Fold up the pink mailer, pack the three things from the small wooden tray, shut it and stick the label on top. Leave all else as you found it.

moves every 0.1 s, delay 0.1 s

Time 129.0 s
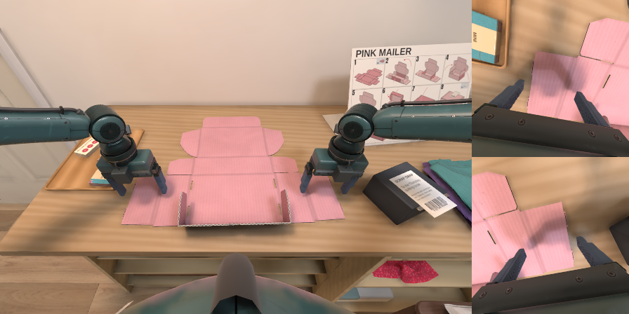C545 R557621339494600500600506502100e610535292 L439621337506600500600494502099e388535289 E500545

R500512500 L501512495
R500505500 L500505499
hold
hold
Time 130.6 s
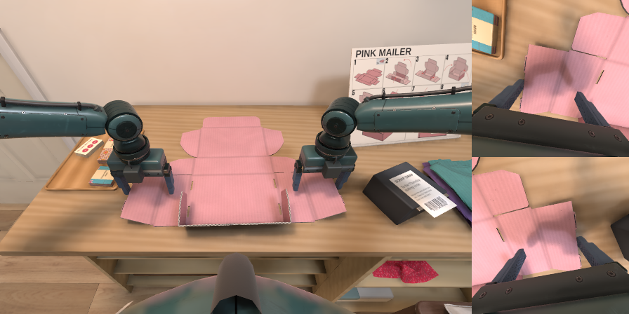C545 R551615339501600500600499503101e605533296 L445616336498600500600502504101e393533293 E500545

R483483499500500509500 L517483500500501491500e496495496
R483486499500499509500 L517486500500500491500e497498497
R483489499500499508500 L516490500500500492500
R485491500500500507500 L515491500500501493500
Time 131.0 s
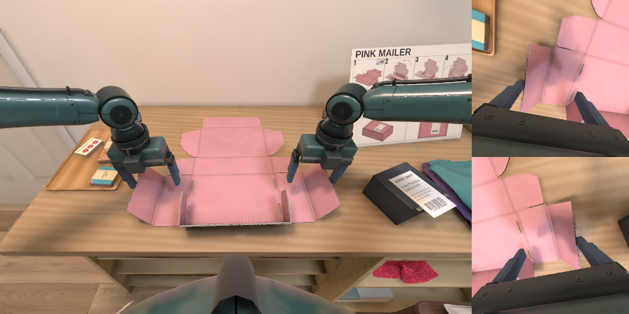C545 R545608339490599500599510504100e606530295 L452609336510600500599490503100e391530291 E500545

R490495500 L510494500
R497500500 L503499500
R508508500500500498500 L492508500500500502500
R518516500500500496500 L482516500500500504500
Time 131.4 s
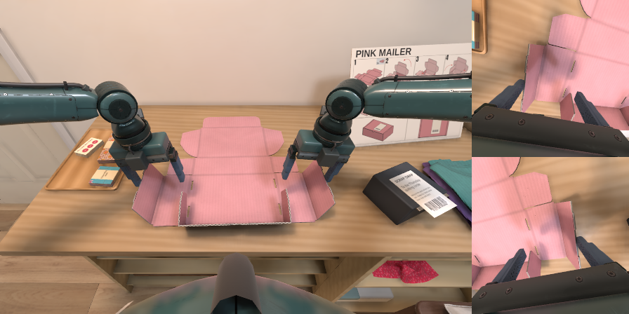C545 R543607339487599500599513504100e607530294 L453607336513599500599487503100e391530291 E500545

R520521500500500497500 L480521500500500503500
R518520501500500500500 L482520500
R516506500500500505500 L484506500500500495500
R515492500500500509500 L485492500500500490500
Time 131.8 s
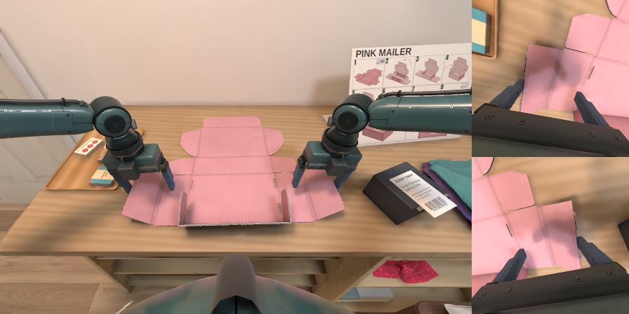C545 R552614339488599500599512504100e611534291 L444615335511599500599489503099e387534287 E500545

R509490500500500507500 L490490500501500493500
hold
hold
hold
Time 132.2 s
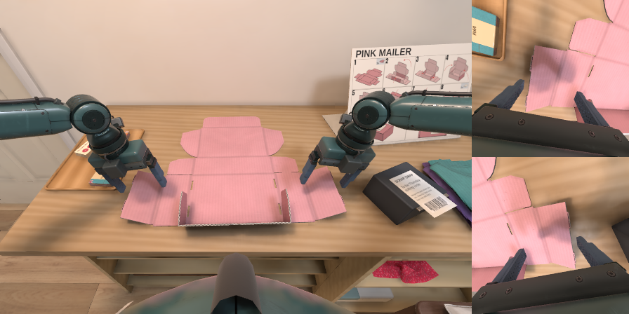C545 R554612339482598500598518504100e614535288 L442612336518598501598482502099e384534284 E500545

hold
hold
R488497520500500498500 L512497521500499502500
R475494541500500495500e461496535 L523494542499499504500e537495536
R469494549500500494500e450496539 L529494550499500505500e548494541
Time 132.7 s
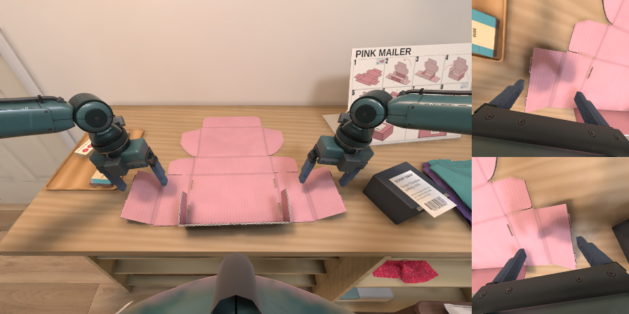C545 R551611345484599500599516504100e606534296 L445611342516599501599484503099e391533292 E500545

R470494548500500494500e448500533 L528494548500500505500
R472500543500500495500e447506528 L526499544500499505500
R475509538501500496500 L522509539500499504500
R486523523501500497500 L513524523
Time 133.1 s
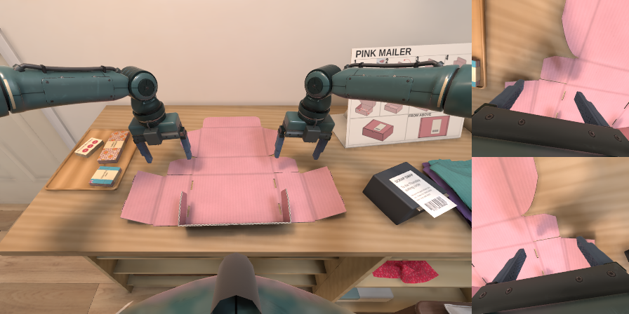C545 R538610365492600499600508504100e583536308 L456610362508600499600492504099e413535305 E500545

R496530508 L505531508501500501500
R500522501 L500522501
L500508500
hold
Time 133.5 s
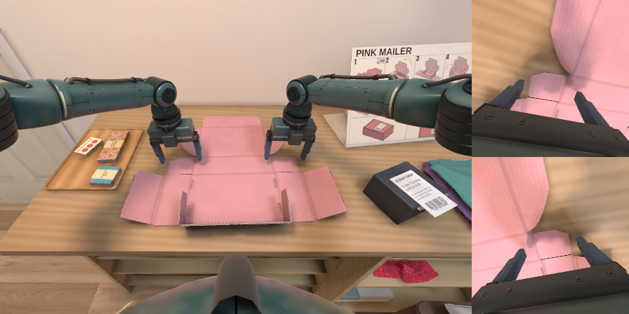C545 R535619368494600499600506504100e579542309 L459619366506600499600494504099e417541307 E500545

hold
R501500500
hold
R501504500 L499504500
R501512500 L499512500
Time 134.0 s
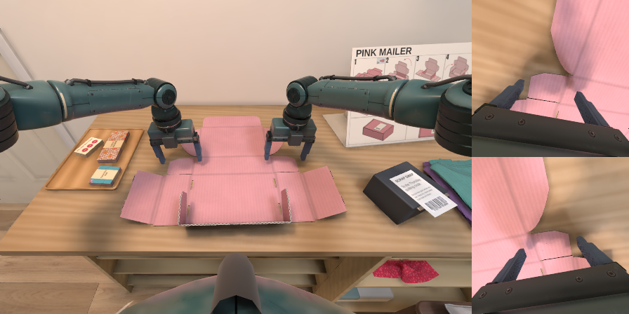C545 R535619369494600500600506504100e579542309 L459620366506600500600494504099e417541307 E500545

R501514500 L499514501
R500508500 L500508501
R500503500 L500502500
hold
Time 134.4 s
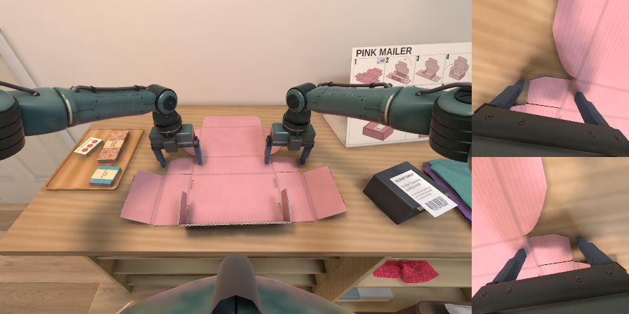C545 R536623369494600500600506504100e578544309 L458624367506600500600494504099e417543307 E500545

L500501499500501500500
hold
L500501500
R496501500 L504501500
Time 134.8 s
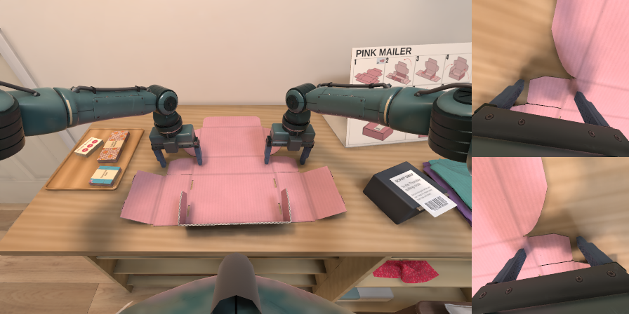C545 R536623369494600500600506504100e578544309 L458624366506600500600494503099e417543307 E500545

R489501500 L511502500
R486501500 L514502500
hold
R497499500500500500500 L506500500500500500500
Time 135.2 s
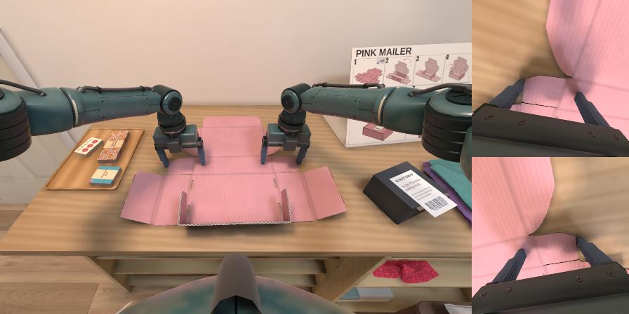C545 R533623369495600500600505503101e576545310 L461624367505600500600495504101e420544308 E500545

R497496500500499498500 L506497500500500502500
R495492500500499496500 L506492500500500503500
R494489500500500495500 L506489500500500504500
R491486499500500497500 L508486500500501503500
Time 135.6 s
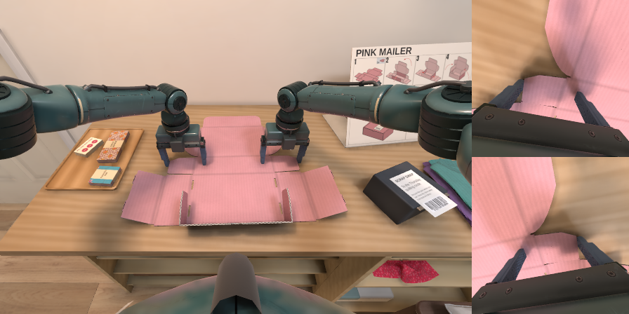C545 R533621369501600500600499504101e573543311 L462622367499600500600501504101e422542309 E500545

R489483499500500501500 L511483501500501499500
R487481499500499505500 L513481500500500494500
R485482499500499508500e505490500 L515481500500500492500e496490498
R484484499500500509500 L516483500500500491500
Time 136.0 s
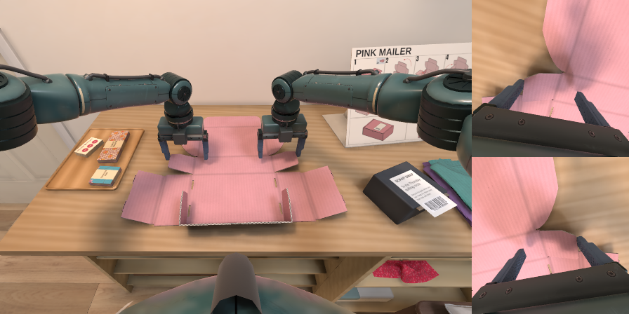C545 R530614369500600500600500504101e574538311 L464615367500600500600500504101e422538309 E500545

R483486499500500509500 L517485500500501491500
R486492499499500508500 L514491500500501492500
R491498500 L510497500
R499506500 L502505500500500498500
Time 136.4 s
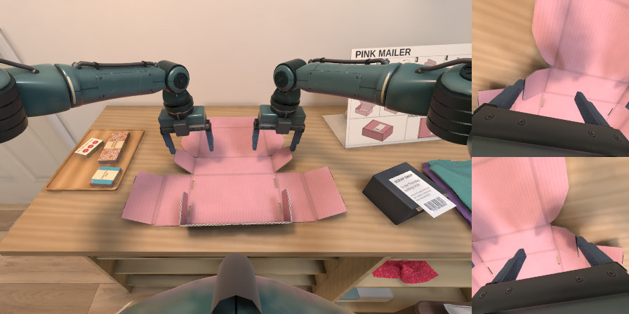C545 R525608369491600500600509503101e575537311 L469609367509600501600491504100e421537309 E500545

R506513500500499501500 L494513500500500499500
R510518500500499500500 L489519500500500499500
R510520500 L490520499
R510513498497500506500 L491511498498501495500
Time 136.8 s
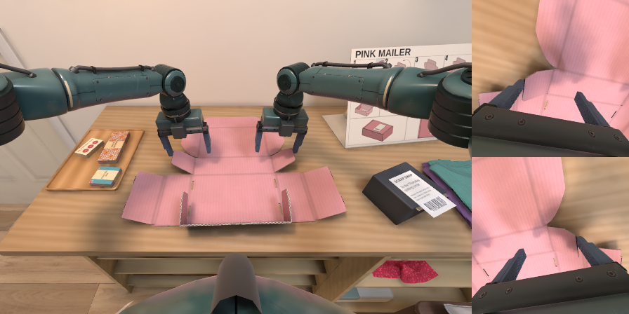C545 R529612369493600500600507504101e576539310 L465613367507600501600493504100e419538308 E500545

R511498495493499513500 L490497494494501488500
R511490494493499513500 L490489494494501487500
R507492497 L493492497497501493500
L499498500499500498500
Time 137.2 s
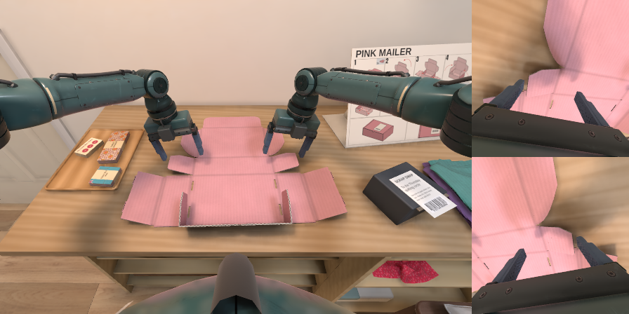C545 R534612367480598492598521504100e583542308 L460613365521598494598479503099e412541305 E500545

hold
R500500500 L500500500
R503502499499500501487 L497502499499500499487
R508506498497499502500 L493506499497501498500
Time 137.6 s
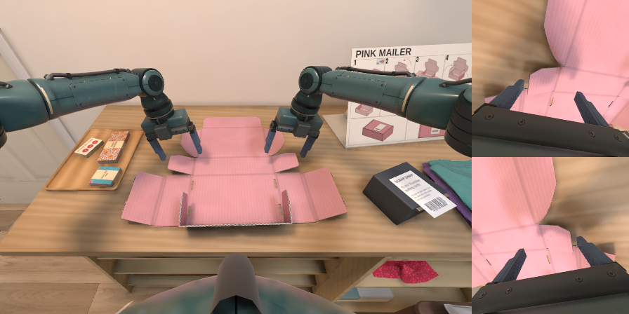C545 R534612367479598492598521504100e583542308 L460613365521597494598479504099e412541305 E500545

R511509498495499502475 L491509499495501497475
R510510498494499503500 L492511499495501497500
R507510499495499504480 L494512499496501496480
R505512499496499504500 L496512499496501496500
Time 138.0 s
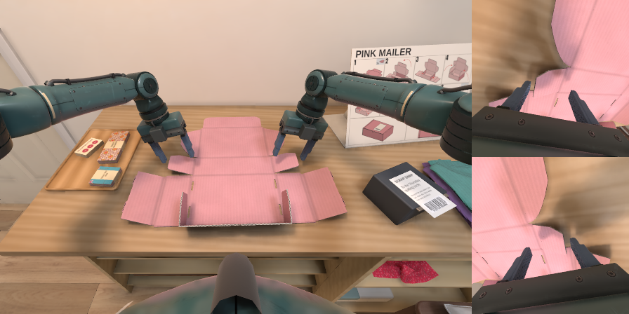C545 R538616366475596485597526504069e582547308 L457617364526596487597475504069e413546305 E500545

R495509500497499507500 L505507500498501493500
R479501499499499512500 L520499501499500487500e502507499
R470492499500500513500e497502501 L528491501500500486500e503503501
R470486499500500511500 L531486501501500490500
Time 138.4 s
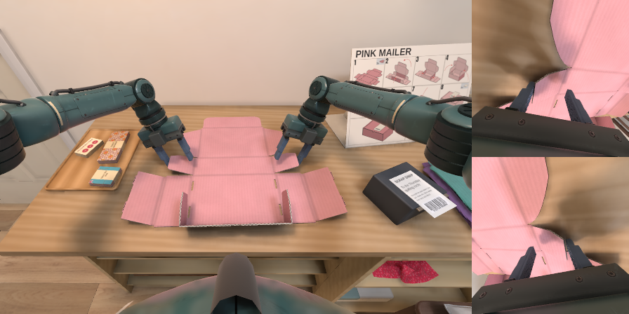C545 R534617366463591481592538504061e581550308 L461618364539591484592461504061e414549305 E500545

R469486499500500508500 L532486501500500493500
R470486499500500507500 L529486501500500493500
R471492499500500505500 L528492500500500494500
R471503499 L528503500
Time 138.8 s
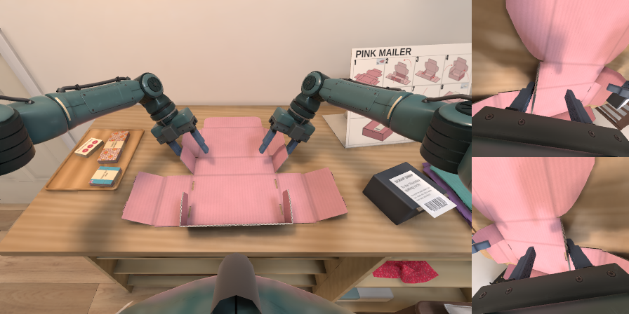C545 R521611365453586481587549504061e578550309 L474612365549586485587451503060e418550307 E500545

R475514499 L526513501
R479521499 L522520501
R486518499500500501500 L514518500
R494509500 L506510500
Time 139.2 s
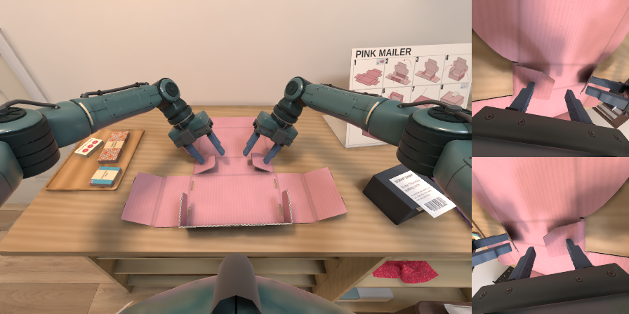C545 R511617365452586481587550504061e570554310 L484618365550585484587450503060e425554308 E500545

R497505500
hold
hold
hold
hold
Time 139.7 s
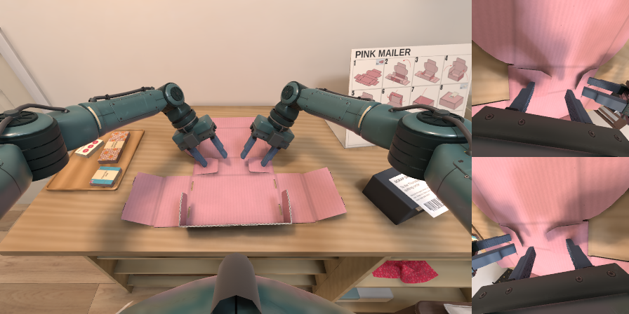C545 R511618365452586481587549503061e570554310 L484619366549586485587451504060e426554309 E500545

hold
R501498500500500497497 L498497500500500503497
R509487501500500490500e501481503 L490487500500500510500e499480504
R520480501500500484487e500473504 L480481500500500517485e500472504
R527483501501499480500 L473484499500500521500e504473504
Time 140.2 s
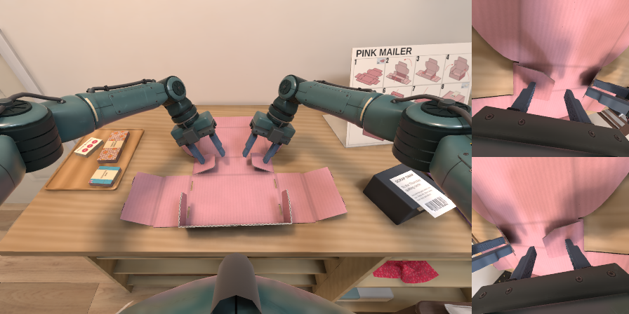C545 R515613365465592481593537503049e570547311 L480614365536592485593464504048e425547309 E500545

R528493502501499479483 L472494500499500520483
R525500502501500482500 L475500501499501518500
R520503504500500485482 L480503502499500516482
R515504506500500486500 L485504505500500514500
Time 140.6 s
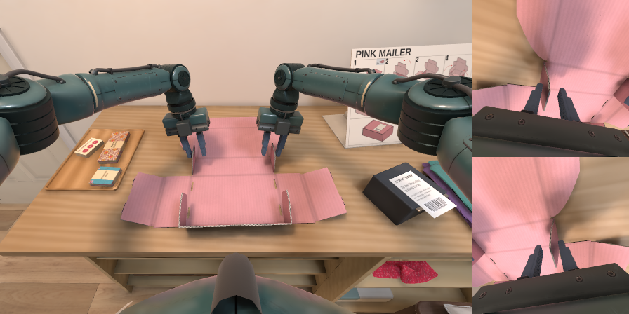C545 R526612366491598482599510504023e566543312 L469613365510598483599491504022e429542311 E500545

R509503506500500489477 L491504506500500510500
L496502503
R501500501
hold
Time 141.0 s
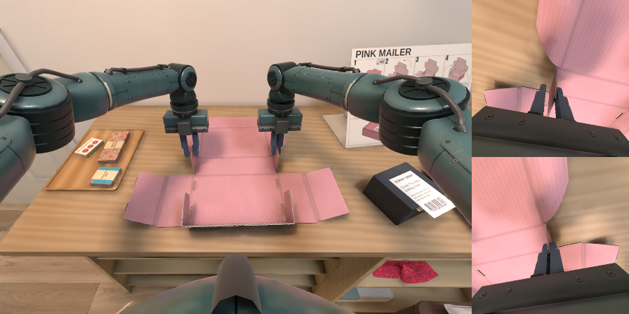C545 R528613368501598482600500504003e561543312 L467614367501599483600500504018e434542311 E500545

hold
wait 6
R499500499
hold
R500500500
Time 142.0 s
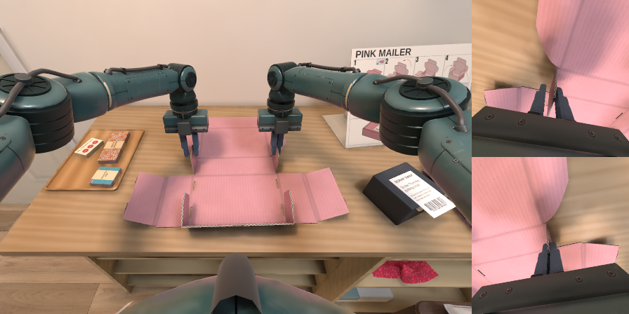C545 R528613368500598482600500504002e561543312 L467614367501599483600500504018e433542311 E500545

hold
R500500500502500500500
R500499498508500500500 L502498496499500500500
R501498495514500500500 L503496493497500500500
R501498494517500501500 L504495492497500500500
